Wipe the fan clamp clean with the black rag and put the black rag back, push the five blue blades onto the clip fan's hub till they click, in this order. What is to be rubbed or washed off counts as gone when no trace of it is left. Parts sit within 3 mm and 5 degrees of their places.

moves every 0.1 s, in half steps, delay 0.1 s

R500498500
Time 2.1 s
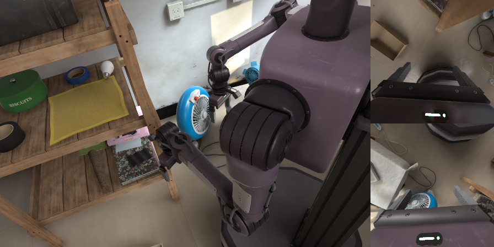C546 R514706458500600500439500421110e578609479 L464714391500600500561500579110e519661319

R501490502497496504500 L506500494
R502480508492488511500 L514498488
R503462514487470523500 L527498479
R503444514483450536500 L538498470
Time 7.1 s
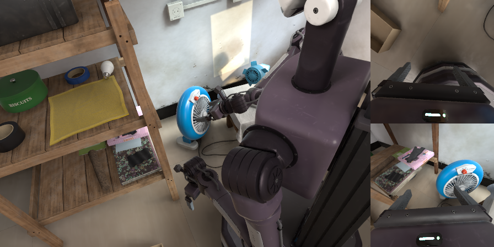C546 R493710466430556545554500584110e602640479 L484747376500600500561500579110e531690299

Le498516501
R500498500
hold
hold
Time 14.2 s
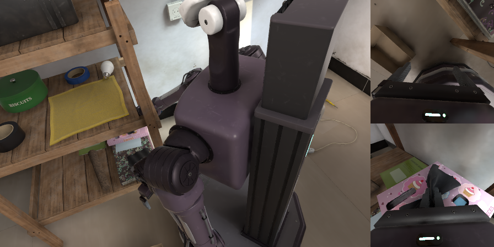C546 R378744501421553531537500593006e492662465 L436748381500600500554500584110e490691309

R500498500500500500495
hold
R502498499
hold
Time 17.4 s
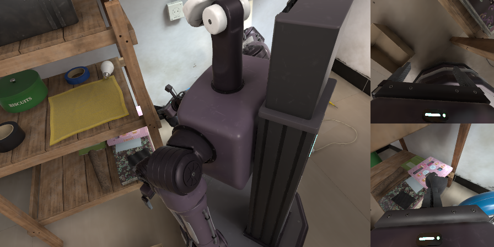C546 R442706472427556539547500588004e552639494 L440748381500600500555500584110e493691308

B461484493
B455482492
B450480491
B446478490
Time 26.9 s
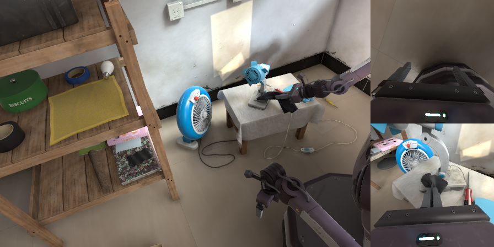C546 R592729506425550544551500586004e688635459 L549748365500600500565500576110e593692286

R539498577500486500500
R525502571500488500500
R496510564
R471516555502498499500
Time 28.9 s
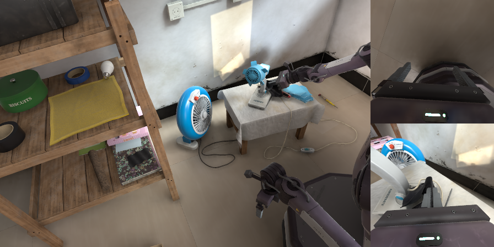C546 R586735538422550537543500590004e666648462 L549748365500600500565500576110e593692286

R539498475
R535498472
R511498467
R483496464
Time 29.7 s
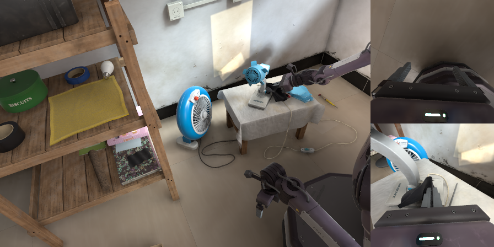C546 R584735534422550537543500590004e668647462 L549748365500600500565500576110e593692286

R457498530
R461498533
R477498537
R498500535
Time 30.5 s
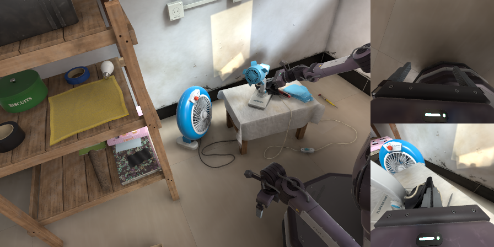C546 R582735541422550538543500590004e661651461 L550748365500600500565500576110e593692286

R539498475
R539498475
R539498475
R538494473
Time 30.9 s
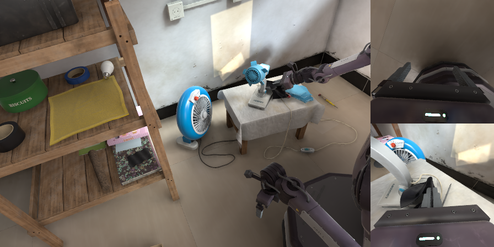C546 R591735535422550537543500590004e671646461 L549748365500600500565500576110e593692286

R541474462500502500500
R543452449500504500500
R540444440500506500500
R538452432499506498500
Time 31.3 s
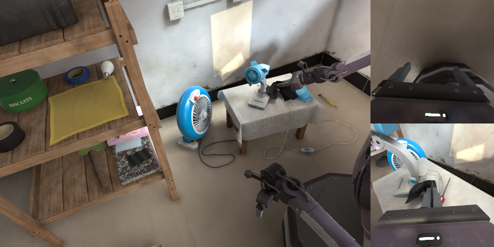C546 R600727525423550540546499589004e687635459 L549748365500600500565500576110e593692286

R536458424496506497500
R535462417495506496500
R534464416496506493500
R532466421496506493500
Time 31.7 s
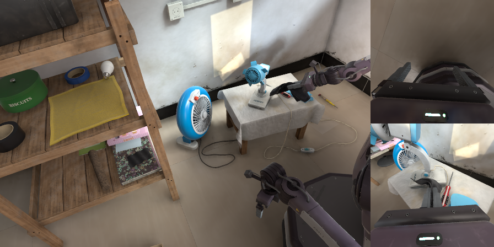C546 R608719507428554543551500586004e702624452 L549748365500600500565500576110e593692286

R519478451
R504492482
hold
hold
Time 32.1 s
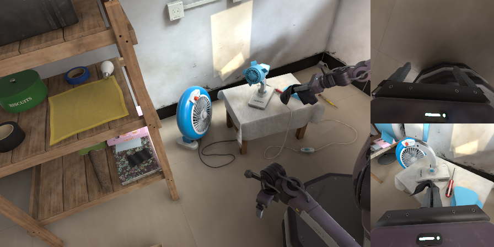C546 R611716501429556543552500585004e705621449 L549748365500600500565500576110e593692286

R500498500
hold
hold
hold
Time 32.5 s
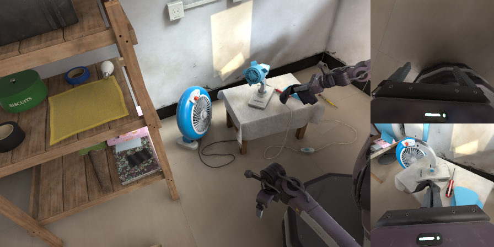C546 R611716501429556543552500585004e705621449 L549748365500600500565500576110e593692286

hold
hold
hold
hold
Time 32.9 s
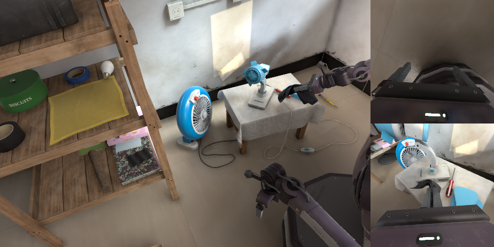C546 R611716501429556543552500585004e705621449 L549748365500600500565500576110e593692286

hold
hold
hold
hold
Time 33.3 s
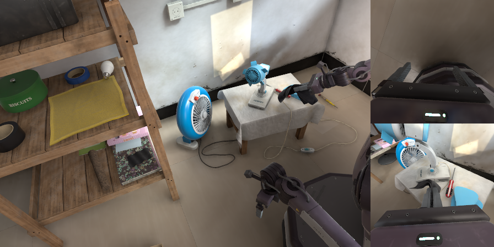C546 R611716501429556543552500585004e705621449 L549748365500600500565500576110e593692286

hold
hold
hold
hold
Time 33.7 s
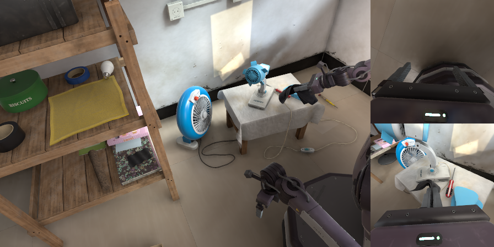C546 R611716501429556543552500586004e705621449 L549748365500600500565500576110e593692286

hold
hold
hold
hold
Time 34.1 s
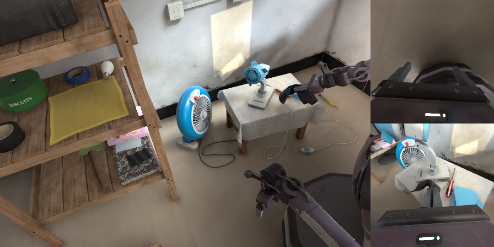C546 R611716501429556543552500586004e705621449 L549748365500600500565500576110e593692286

hold
hold
hold
hold
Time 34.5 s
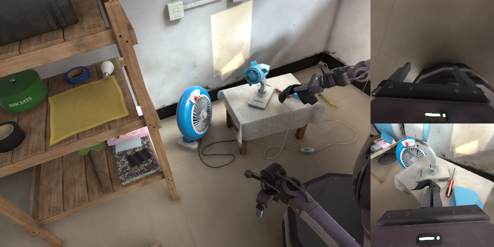C546 R611716501429556543552500585004e705621449 L549748365500600500565500576110e593692286

hold
hold
hold
hold
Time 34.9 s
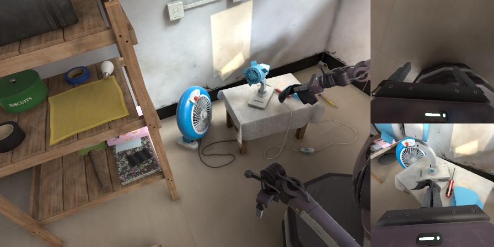C546 R611716501429556543552500585004e705621449 L549748365500600500565500576110e593692286

hold
hold
hold
R494500497
R462510484502500504500
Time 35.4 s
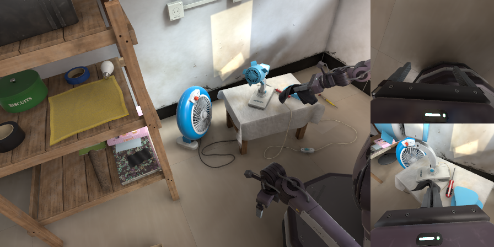C546 R611717501429556543552500585004e705621449 L549748365500600500565500576110e593692286

R426520469504500507500
R414526467506502506500
R416526475505502504500e438542536
R425532491502500504500
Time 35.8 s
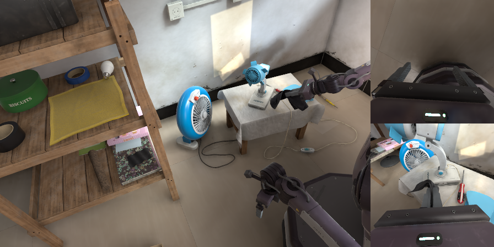C546 R595722496427552545552500585004e694630456 L549748365500600500565500576110e593692286

R431534510502500504500
R443542524
R448544535
R456540533
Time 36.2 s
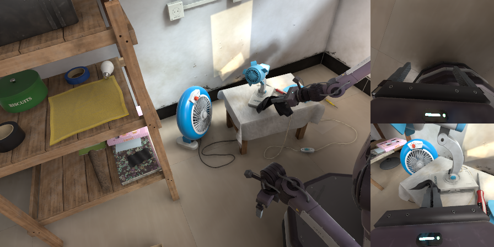C546 R580731499426550545552500585004e679640461 L549748365500600500565500576110e593692286

R465534524
R469520522
R466504521
R467502523
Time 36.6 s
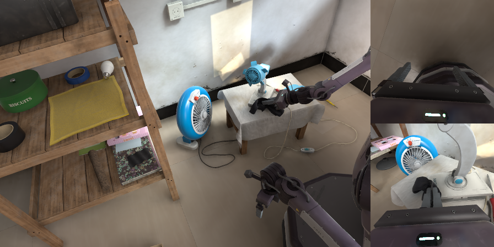C546 R572736505426550545552500585004e671645462 L549748365500600500565500576110e593692286

R465502524
R464502522
R466502521
R467502523
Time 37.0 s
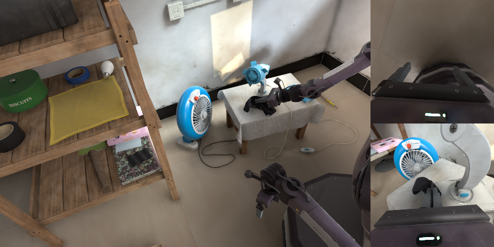C546 R563736510426550545552500585004e664647462 L549748365500600500565500576110e593692286

R469500523
R491498530
R516496530
R534496513e514488504
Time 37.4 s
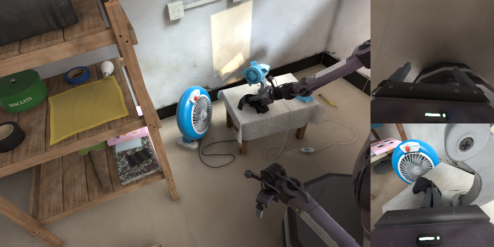C546 R559736516426550545552500585004e660648462 L549748365500600500565500576110e593692286

R541500491
R542502477
R543502474
R543502474
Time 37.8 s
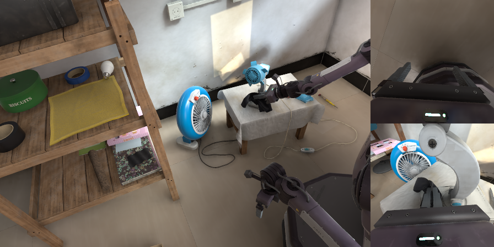C546 R567735514426550545552500585004e667645462 L549748365500600500565500576110e593691286

R541502475
R541502475
R539504475
R517506468
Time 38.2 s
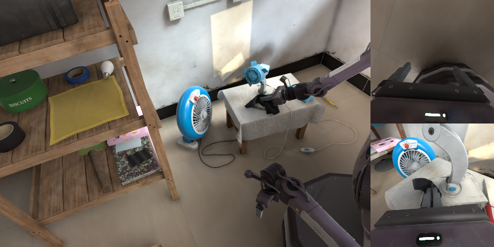C546 R574735510426550545552500585004e672644462 L549748365500600500565500576110e593691286

R493510465
R474508482
R467504506
R465502519
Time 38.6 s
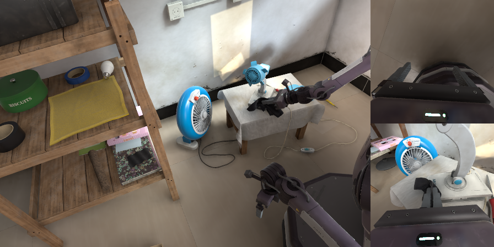C546 R573736505426549545552500585004e672644462 L549748365500600500565500576110e593691286

R467502523
R467502523
R466502521
R464502522
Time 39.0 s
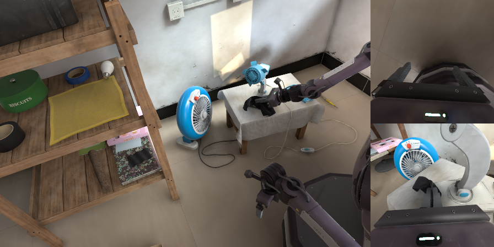C546 R564736510426549545552500585004e664647462 L549748365500600500565500576110e593691286

R469500523
R493498529
R517496532e496492505
R533496514
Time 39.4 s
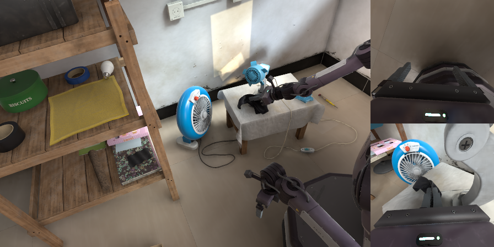C546 R558736515426550545552501585004e660649462 L549748365500600500565500576110e593691286

R540500490
R542502477
R544502476
R543502474
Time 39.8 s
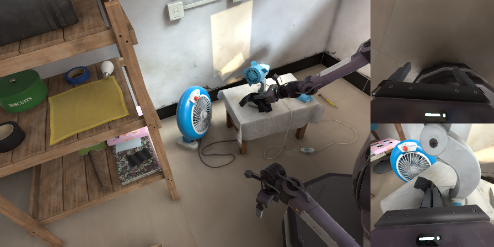C546 R566735514426550545552500585004e667645463 L549748365500600500565500576110e593692286

R541502475
R541502475
R546500475
R556486474
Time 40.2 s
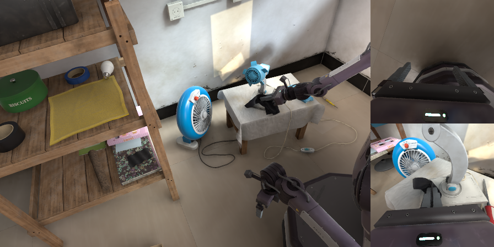C546 R575735509426550545552500585004e674643462 L549748365500600500565500576110e593692286

R568470474
R573458479
R574456481499500498500
R574454485497500495500
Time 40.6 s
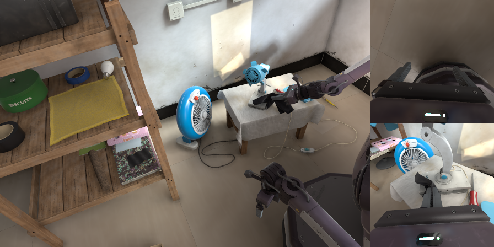C546 R590729504426550545552500585004e689634458 L549748365500600500565500576110e593692286

R576452489497500495500
R577452490497500495500
R570456491496498493500
R543472495
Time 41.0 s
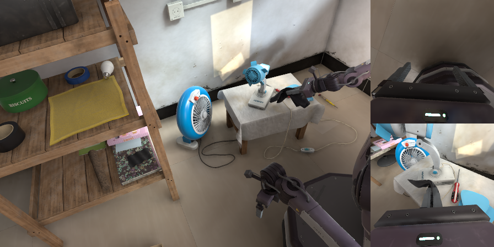C546 R605720502429554544553500585004e700625453 L550748365500600500565500576110e593692286

hold
hold
hold
R501498497
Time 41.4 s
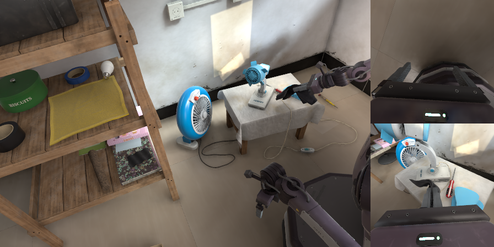C546 R610717501429556543552500586004e705622449 L549748365500600500565500576110e593692286

hold
hold
hold
hold
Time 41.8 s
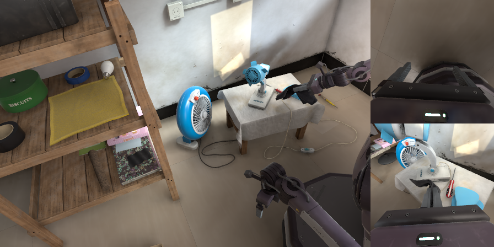C546 R610717501429556543552500586004e705622449 L549748365500600500565500576110e593692286

hold
hold
hold
hold
hold
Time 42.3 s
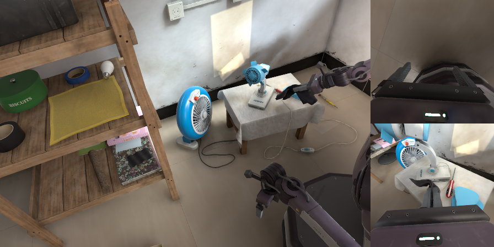C546 R610717501429556543552500586004e705622449 L549748365500600500565500576110e593692286

hold
R469492469500502500500
R440484439500504500500
R430482429502504499500
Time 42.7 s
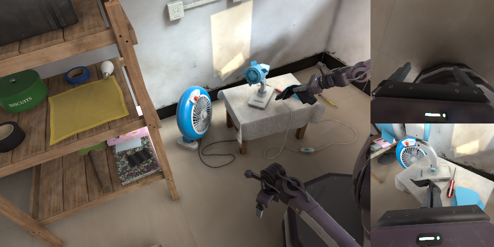C546 R605716497429556543552500585004e704622450 L550748365500600500565500576110e593692286

R431482428500504500500
R431482428
R430482429501502502500
R430484429501504502500e452528528
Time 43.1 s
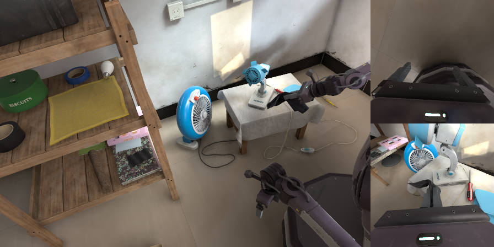C546 R590712481431556545555500584004e698627454 L549748365500600500565500576110e593692286

R431484428500504500500e444526531
R431482431e440528528
R431482431500504500500
R432482430
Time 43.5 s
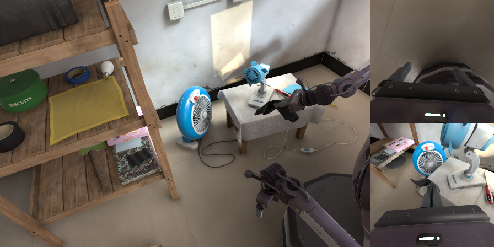C546 R574709466432556547556500583004e684634461 L549748365500600500565500576110e593691286

R436484432
R461490457500502500500
hold
hold
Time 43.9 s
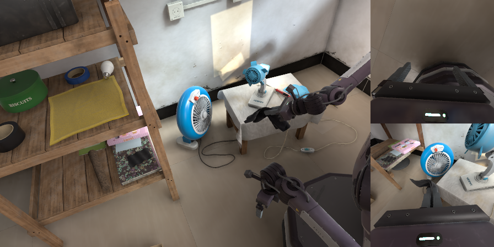C546 R563707454433556548558500581004e674639463 L549748365500600500565500576110e593691286

hold
hold
hold
hold
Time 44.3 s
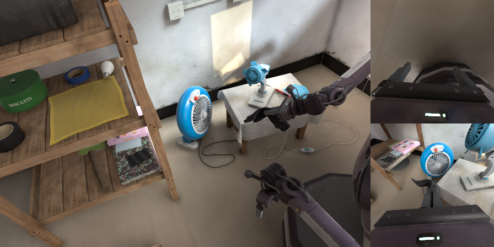C546 R564707455432556548558500581004e675639463 L549748365500600500565500576110e593691286

R499500498
hold
hold
hold
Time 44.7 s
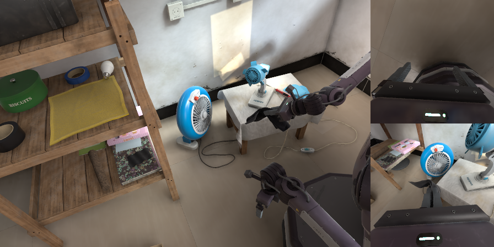C546 R563707455432556548558500581004e674639463 L549748365500600500565500576110e593691286

hold
hold
hold
hold
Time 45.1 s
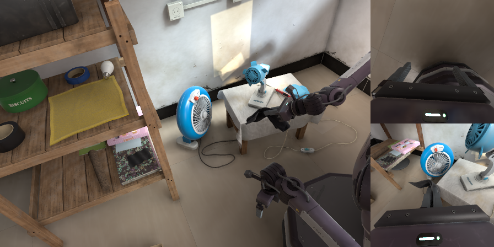C546 R563707454432556548558500581004e674639463 L549748365500600500565500576110e593691286

B506502501
B515506503
B524510505
B532513506
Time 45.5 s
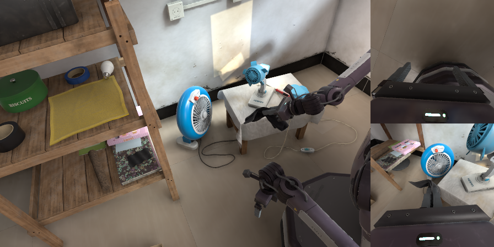C546 R560707455432556548558501582004e671639464 L547748366500600500565500576110e590691287

B539515507
B545517509
B550520510
B555522511
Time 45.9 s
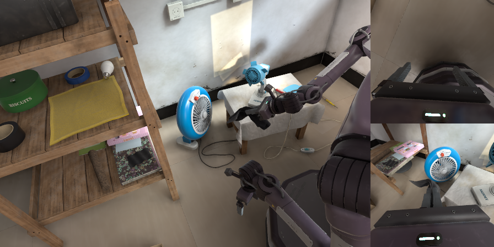C546 R537707460431556546555500583004e644639473 L526748370500600500562500578110e569691293

B559523511
B561524512
B563525513
B563525513
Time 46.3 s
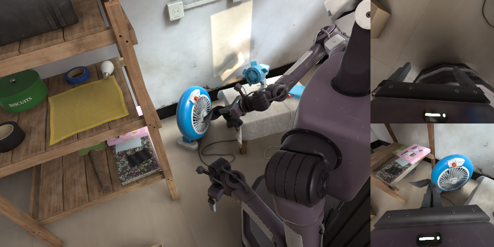C546 R510707465430556544553500585004e620639480 L501748375500600500560500580110e550691299

B562525512
B560524512
B558523511
R502498499 B554521510
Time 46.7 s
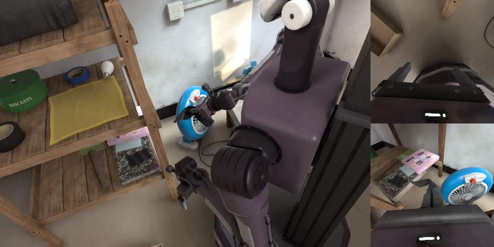C546 R476707469428556541550500587004e586639489 L472748379500600500557500582110e523691305

B548519509
B542517509
B536514508
B529511506
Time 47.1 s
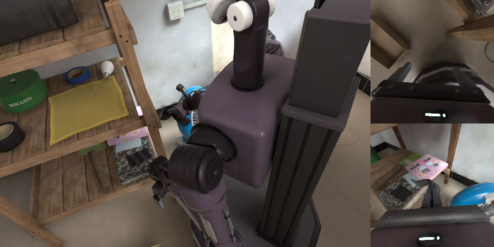C546 R448707472427556538547500588004e554639496 L446748382500600500554500584110e498691310

B522508504
B513505502
B505502501
hold
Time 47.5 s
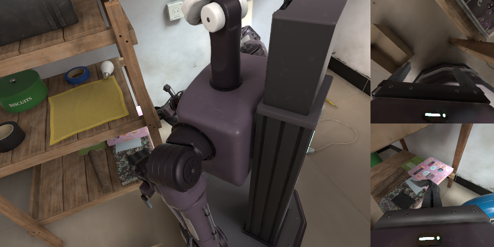C546 R438707473426556538546500589004e546639498 L437748383500600500553500585110e492691311

hold
hold
hold
hold
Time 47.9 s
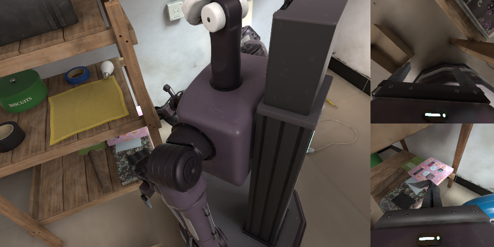C546 R438707473426556538546500589004e547639498 L437748383500600500553500585110e492691311

hold
hold
hold
hold
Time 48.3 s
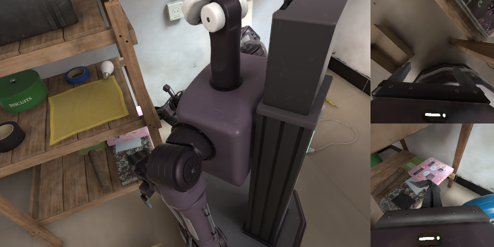C546 R438707473426556538546500589004e546639498 L437748383500600500553500585110e492691311

R480532513
R458568527
R450578529
R450574529
